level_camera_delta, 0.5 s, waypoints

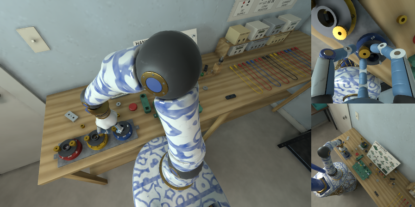R -206 592 266, 0 100 1, 81 0 59, 35, tips 0 -25 147, 23 13 146, -22 13 146. Base. Head -22 55. Camera 675, 0 82 57, 100 0 0

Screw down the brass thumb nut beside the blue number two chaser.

R503501501500368499501t500499500i500499500m500501500 B500500500
